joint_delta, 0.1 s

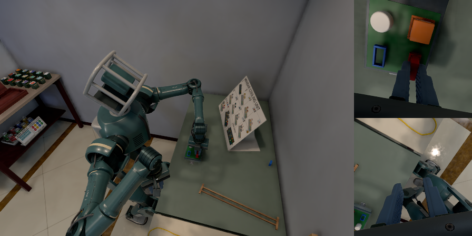R joints 114 70 -78 126 -61 112 111, 301 -278 274, 0 0 -100, -74 -67 0, 31. L joints 97 30 -105 107 -88 77 -13, 415 86 62, 0 0 -100, 100 1 0, 10. Torso joints 292. Base. Camera 492 -600 1011, -20 69 -69, 97 26 -2

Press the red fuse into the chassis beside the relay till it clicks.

R499499499498499500499500 L488497492495488490500490 B500500500
